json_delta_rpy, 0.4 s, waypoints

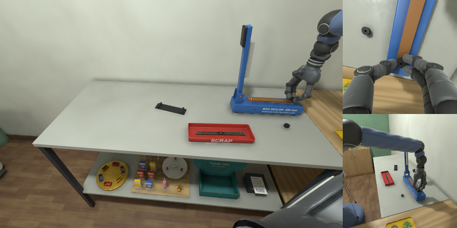R 495 -928 100, 1 1 -100, 94 -34 0, 14, tips 0 -19 176, 15 17 179, -15 18 178. Camera 130 -46 590, 69 -32 -65, -42 -91 -1

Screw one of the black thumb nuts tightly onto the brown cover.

{"arm": {"position": {"x": -0.5, "y": -3.1, "z": 0.9}, "rotation": {"roll": -0.1, "pitch": 0.2, "yaw": 18.4}, "grip": 0.17, "thumb": {"thumb_x": 0.0, "thumb_y": -6.9, "thumb_z": 0.1}, "index": {"index_x": 0.0, "index_y": 9.2, "index_z": -0.3}, "middle": {"middle_x": 0.0, "middle_y": 7.0, "middle_z": 0.0}}}
